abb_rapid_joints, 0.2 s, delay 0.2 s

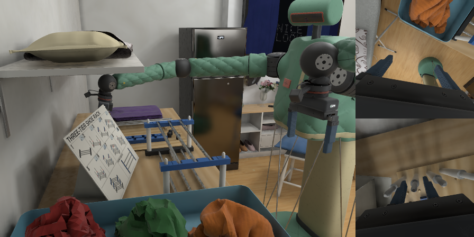R joints 87 33 -90 64 -100 76 -145, 1052 -277 134, 24 -1 -97, -5 -100 0, 42. L joints 14 111 -12 123 108 -82 34, 530 563 305, 0 0 -100, 13 -99 0, 110. Torso joints 622. Base. Camera 1060 1151 590, -27 -92 -30, -96 28 -1
T_ROB_R: MoveAbsJ [86.9,32.5,-89.8,63.5,-100.0,75.6,-144.9], vmax, fine, tool0;
T_ROB_R: g_MoveTo 42.3;
T_ROB_L: MoveAbsJ [14.3,110.6,-12.1,122.8,108.2,-81.5,34.0], vmax, fine, tool0;
T_ROB_L: g_MoveTo 110.0;
Set_torso [622.3];
Set_base [0.0,0.0,0.0];

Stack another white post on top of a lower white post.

T_ROB_R: MoveAbsJ [85.7,32.3,-90.1,63.1,-100.8,74.0,-144.8], vmax, fine, tool0;
